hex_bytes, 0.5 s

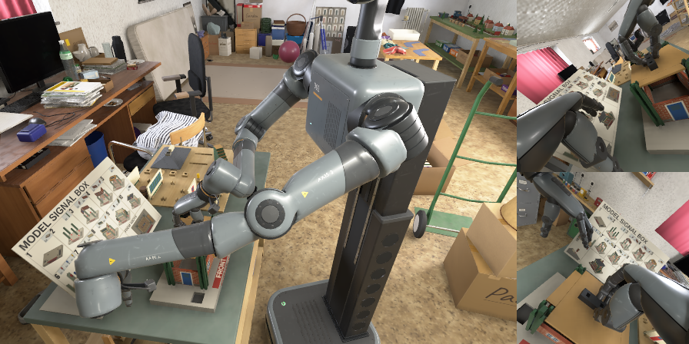R -193 649 642, 1 100 -1, -99 1 12, 11, tips 17 33 123, 25 60 124, 6 60 124, -14 43 57. L -332 674 492, -10 96 25, 34 27 -90, 96, tips 17 13 122, 29 -106 123, 6 -107 125, -18 -107 121. Base. Camera 829, 1 57 82, 100 -1 0

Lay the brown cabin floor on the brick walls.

7FF802AC7800800800FFF80080080080080080080080880F800800800800800800800800800000800800800800800800800800800800800800800800800
